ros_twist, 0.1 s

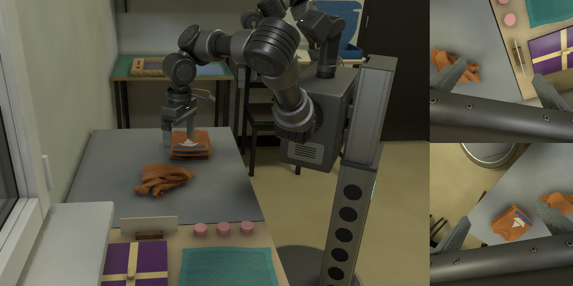R 315 39 344, 0 0 -100, 0 100 0, 110. L 331 492 282, 0 0 -100, 0 100 0, 110. Base. Camera -197 1372 770, 39 -81 -43, -90 -44 3

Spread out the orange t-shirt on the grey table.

right_twist: {linear: {x: 0.000, y: 0.000, z: 0.000}, angular: {x: 0.00, y: 0.00, z: 0.00}}
right_gripper: {position: 0.110}
left_twist: {linear: {x: 0.000, y: 0.000, z: 0.000}, angular: {x: 0.00, y: 0.00, z: 0.00}}
left_gripper: {position: 0.110}
cmd_vel: {linear: {x: 0.000, y: 0.000}, angular: {z: 0.60}}
